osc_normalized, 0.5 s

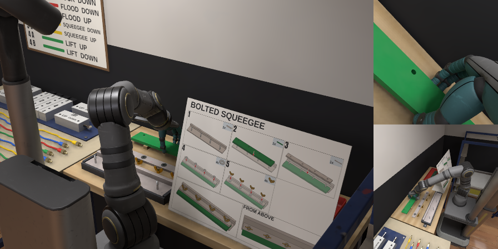R 467 209 23, 0 0 -100, 100 0 0, 45, tips 13 10 104, 18 67 105, 3 68 105. Base. Camera -577 -653 784, 71 54 -45, 60 -80 -2

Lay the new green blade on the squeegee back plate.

[0.004, 0.003, 0.232, 0.000, 0.000, 0.000, 0.28, 0.000, 0.016, -0.001, -0.006, -0.019, -0.002, 0.000, -0.023, -0.008, 0.000, 0.000, 0.000]
